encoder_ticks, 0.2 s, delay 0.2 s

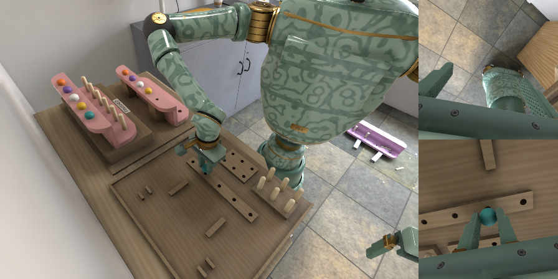R joints 100 50 -119 113 104 -77 107, 417 -241 59, 0 0 -100, -36 -93 0, 26. L joints 76 49 -74 95 113 -112 80, 498 278 111, 0 0 -100, 0 -100 0, 110. Torso joints 369. Base. Camera 797 -83 638, -63 -25 -74, -42 91 5
3183,2614,696,3334,3227,1171,3268,26,2907,2602,1204,3125,3339,777,2963,110,369,0,0,2048

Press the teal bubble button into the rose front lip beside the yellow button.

3315,2720,704,3423,3357,1054,3261,1,2907,2602,1204,3126,3339,777,2964,110,369,0,0,2048
